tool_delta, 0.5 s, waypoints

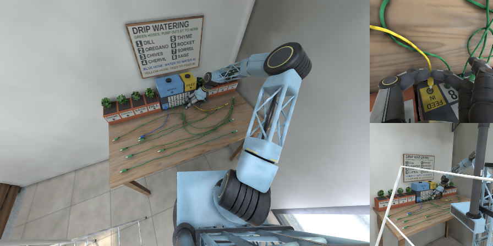R 88 775 763, -36 93 -1, -87 -34 -35, 0, tips 0 -14 158, 30 96 176, 0 9 161, -30 97 176. Base. Head -2 54. Camera 1605, 0 81 59, 100 0 0

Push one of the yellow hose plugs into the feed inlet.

R488500499500499500500t500505497i500500500m500492496r500499500 B500500500
